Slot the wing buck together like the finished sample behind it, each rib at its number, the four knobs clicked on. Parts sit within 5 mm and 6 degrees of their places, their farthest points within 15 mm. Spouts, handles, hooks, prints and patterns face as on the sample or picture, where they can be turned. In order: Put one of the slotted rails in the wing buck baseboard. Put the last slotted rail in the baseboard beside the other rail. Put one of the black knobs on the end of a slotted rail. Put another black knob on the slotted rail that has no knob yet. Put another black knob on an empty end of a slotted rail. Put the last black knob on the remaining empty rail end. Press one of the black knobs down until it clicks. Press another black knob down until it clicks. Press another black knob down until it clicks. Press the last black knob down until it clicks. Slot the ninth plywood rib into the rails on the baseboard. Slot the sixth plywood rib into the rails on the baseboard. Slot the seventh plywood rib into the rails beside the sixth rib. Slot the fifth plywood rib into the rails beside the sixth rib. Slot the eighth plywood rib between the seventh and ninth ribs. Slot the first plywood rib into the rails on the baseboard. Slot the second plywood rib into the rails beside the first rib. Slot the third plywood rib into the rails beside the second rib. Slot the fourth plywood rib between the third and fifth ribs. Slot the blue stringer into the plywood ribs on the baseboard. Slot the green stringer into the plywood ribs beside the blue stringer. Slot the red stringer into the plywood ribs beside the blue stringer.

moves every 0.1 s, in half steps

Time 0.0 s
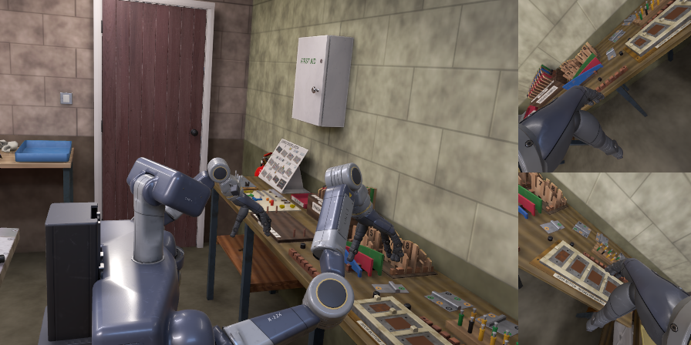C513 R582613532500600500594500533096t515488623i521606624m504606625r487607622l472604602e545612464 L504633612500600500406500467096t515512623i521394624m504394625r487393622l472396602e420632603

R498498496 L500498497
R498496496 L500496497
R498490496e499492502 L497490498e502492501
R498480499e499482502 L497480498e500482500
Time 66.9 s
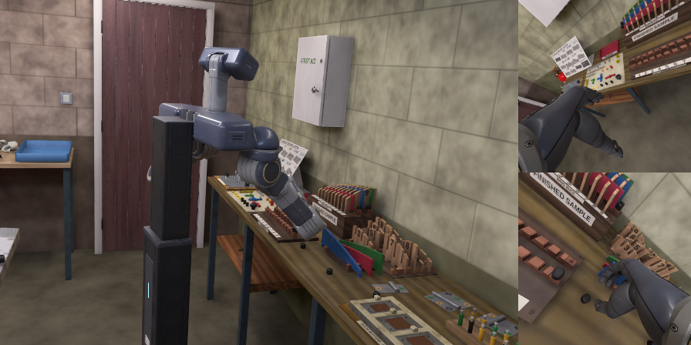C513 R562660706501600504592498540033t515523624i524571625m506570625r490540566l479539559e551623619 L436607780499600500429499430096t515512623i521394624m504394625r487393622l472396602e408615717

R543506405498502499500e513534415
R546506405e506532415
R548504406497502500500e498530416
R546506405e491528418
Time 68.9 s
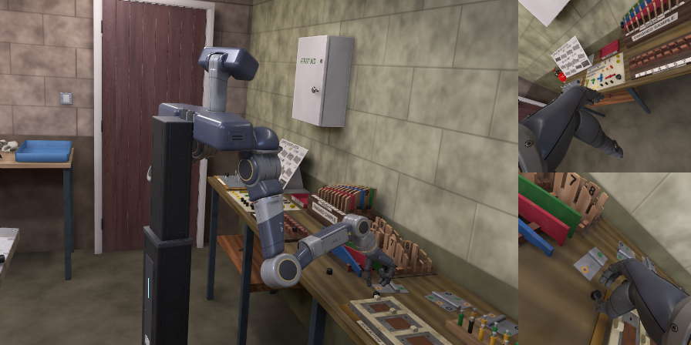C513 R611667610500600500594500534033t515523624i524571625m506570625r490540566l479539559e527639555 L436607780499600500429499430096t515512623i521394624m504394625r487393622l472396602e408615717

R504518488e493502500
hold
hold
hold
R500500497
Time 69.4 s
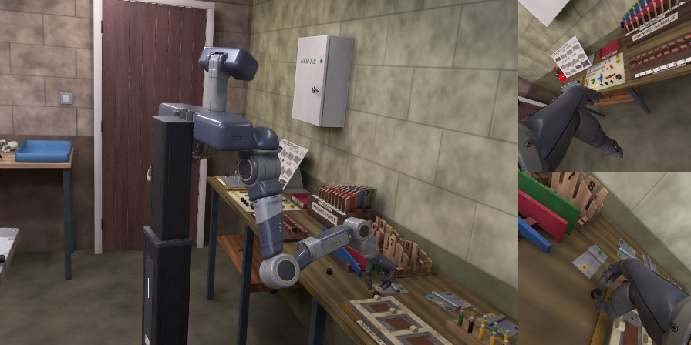C513 R611669609500600500594500534033t515523624i524571625m506570625r490540566l479539559e526639555 L436607780499600500429499430096t515512623i521394624m504394625r487393622l472396602e408615717

hold
hold
hold
R500506497
R500516497
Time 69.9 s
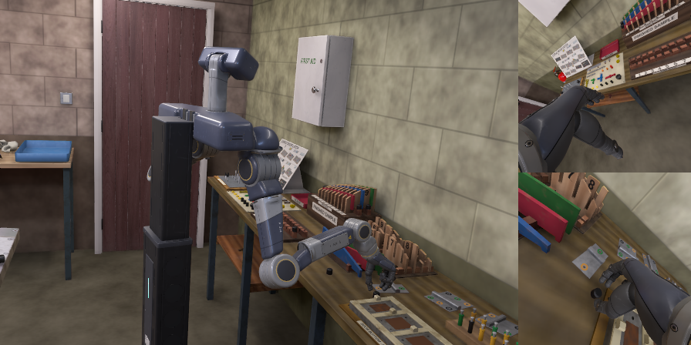C513 R611671609500600500594500534033t515523624i524571625m506570625r490540566l479539559e526639555 L436607780499600500429499430096t515512623i521394624m504394625r487393622l472396602e408615717

R498522496
R498524496
R500520497
R500514497
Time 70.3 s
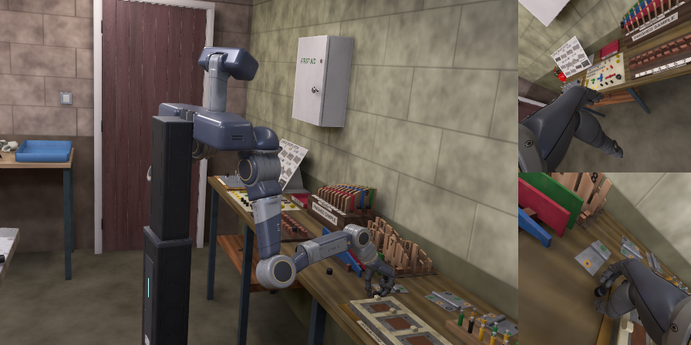C513 R611675609500600500594500534033t515523624i524571625m506570625r490540566l479539559e524640556 L436607780499600500429499430096t515512623i521394624m504394625r487393622l472396602e408615717

R500508497
hold
hold
Rt500505500i500496500m500496500
Ri500495500m500495500
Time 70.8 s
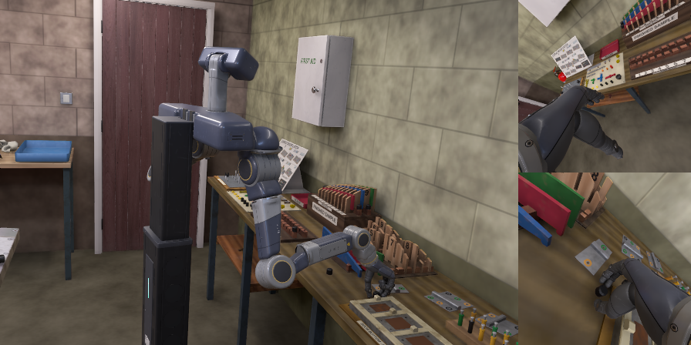C513 R611676609500600500594500534031t515524624i524570625m506569625r490540566l479539559e523641557 L436607780499600500429499430096t515512623i521394624m504394625r487393622l472396602e408615717

Rt500505500i500495500m500495500
Rt500505500i500495500m500495500
Rt500504500i500495500m500495500
Rt500504500i500495500m500495500
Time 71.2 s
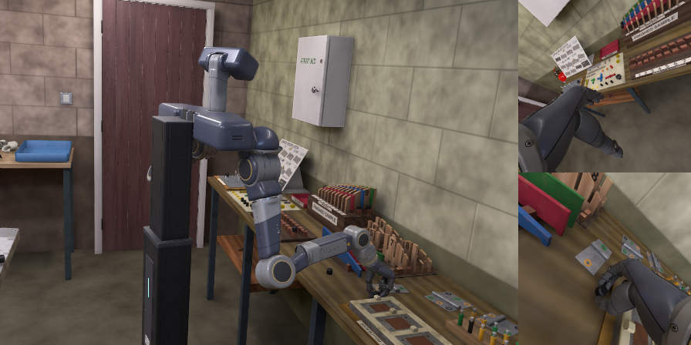C513 R611676609500600500594500534018t515530625i524563626m506563625r490540566l479539559e523641557 L436607780499600500429499430096t515512623i521394624m504394625r487393622l472396602e408615717

Rt499500500i500494500m500495500
Rt500504499i499498499m500498499
Rt501511497i499497499m500497498r500500499l500500499
Rt502519494i498495498m500495497r500500497l500500497
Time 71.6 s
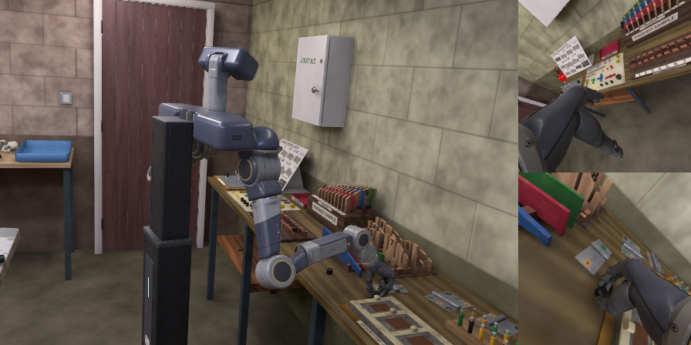C513 R611676609500600500594500534016t515530625i524561625m506561625r490540565l479539559e523641557 L436607780499600500429499430096t515512623i521394624m504394625r487393622l472396602e408615717

Rt502519494i499493498m499493497
Ri499491497m499491496r500500497
Rt501516495r500500497l501501498
Ri498491497l501501498
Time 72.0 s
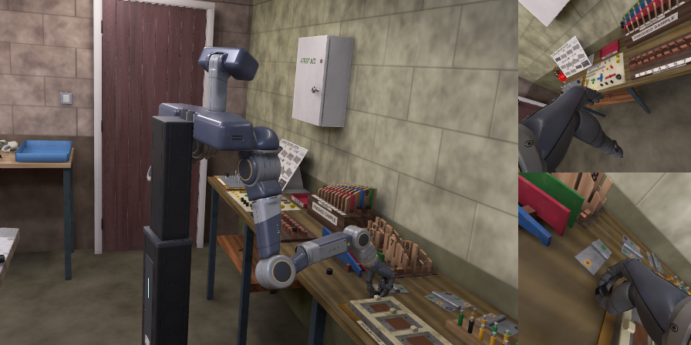C513 R611676609500600500594500534014t516532624i524561625m506561625r490540562l479539556e523641557 L436607780499600500429499430096t515512623i521394624m504394625r487393622l472396602e408615717

Rr500500497l501501498
R498496499l500500498
R500486497r500501497l500500498
R500474497
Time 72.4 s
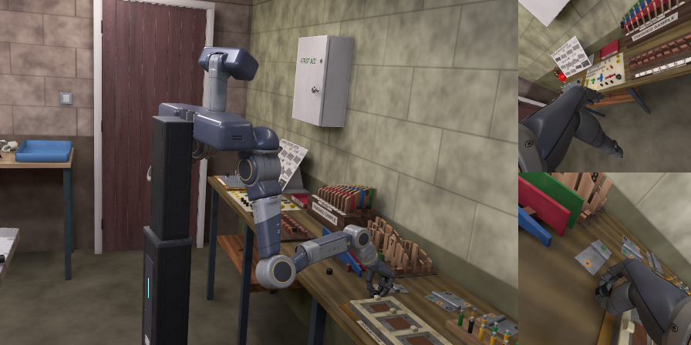C513 R611675609500600500594500534014t515532624i524561625m506561625r490540559l479540553e524640556 L436607780499600500429499430096t515512623i521394624m504394625r487393622l472396602e408615717

R498464499l500501498
R498460499r499501498
R498468499
R500478497
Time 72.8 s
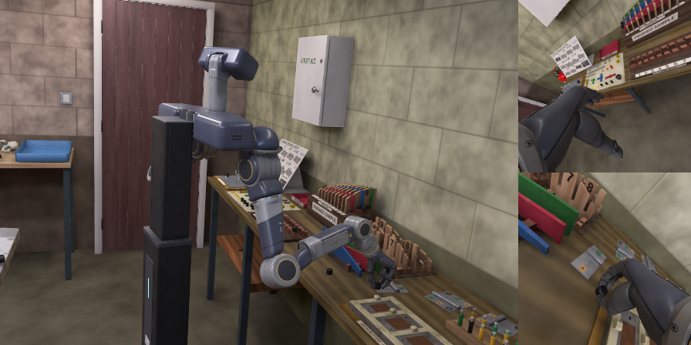C513 R611667609500600500594500534014t515532624i524561625m506561625r490542556l478541551e527639555 L436607780499600500429499430096t515512623i521394624m504394625r487393622l472396602e408615717

hold
R500496497
hold
hold
R497500498
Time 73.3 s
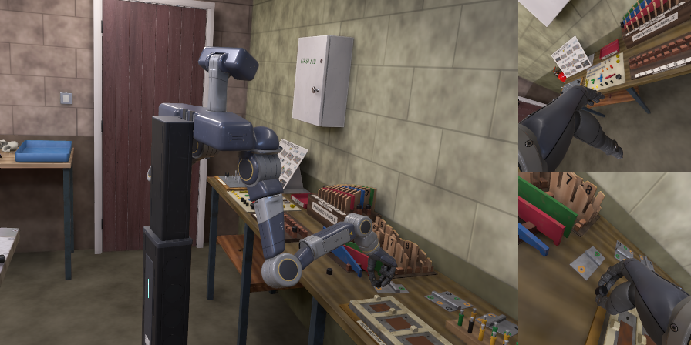C513 R611666609500600500594500534014t515532624i524561625m506561625r490542556l478541551e527639555 L436607780499600500429499430096t515512623i521394624m504394625r487393622l472396602e408615717

hold
B500502500
B500508498
B500516496
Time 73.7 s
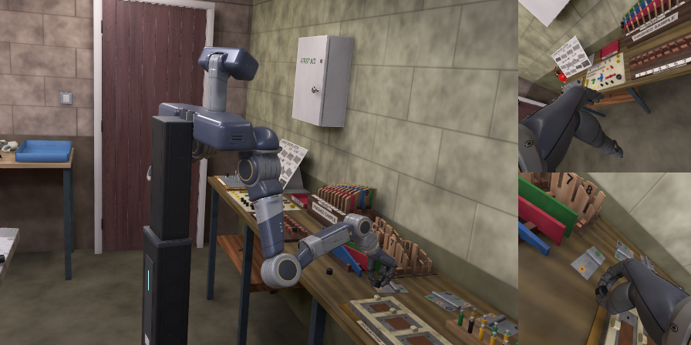C513 R611666609500600501594500534014t515532624i524561625m506561625r490542556l478541551e526639556 L436607781499600500429499430096t515512623i521394624m504394625r487393622l472396602e407615718

B500524494
R496496505498500499500 B500533492
Rt500516495m500492497r500501500l500501499 B500540490
B500546489
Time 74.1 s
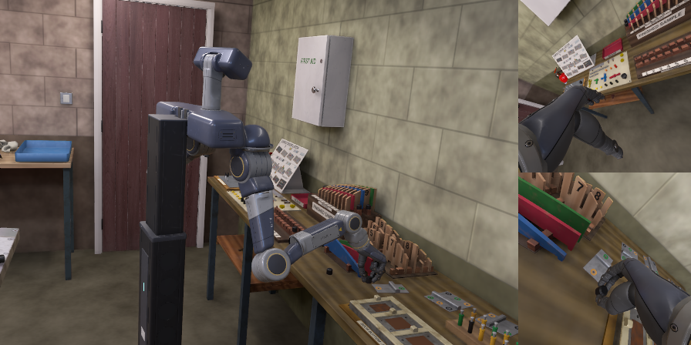C513 R604666618500600500595500531014t515532624i524561625m506561625r490542556l478541551e518639566 L433607793499600500427499432096t515512623i521394624m504394625r487393622l472396602e403615731

B500551488
B500556487
B501560486
R497498500 B501562485
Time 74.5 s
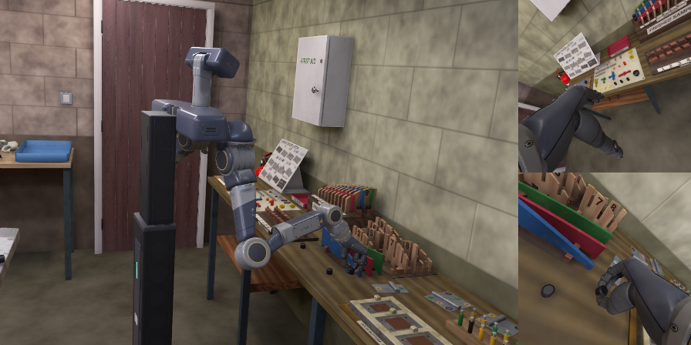C513 R592666633500600500596500528014t515532624i524561625m506561625r490543556l478542551e504639585 L428607816499600500424499435096t515512623i521394624m504394625r487393622l472396602e396615755

B500563484
B500564484
B501563485
B501560486
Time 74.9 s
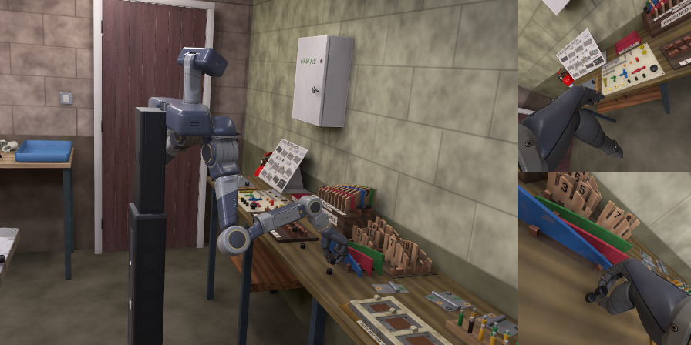C513 R578666652500600500597500523014t515532624i524561625m506561625r490543556l478542551e489639608 L424607843499600500421499438096t515512623i521394624m504394625r487393622l472396602e389615783

B500557486
B500553487
B500548489
B500542490
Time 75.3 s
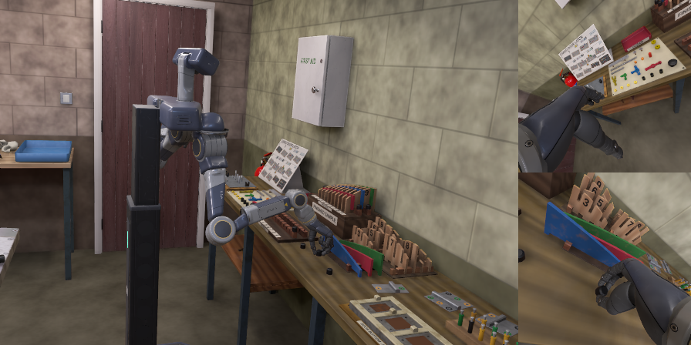C513 R568666669500600500598500519014t515532624i524561625m506561625r490543556l478542551e477639628 L421607865499600500419499442096t515512623i521394624m504394625r487393622l472396602e384615806

B500535491
B500527493
B500519496
B500511498
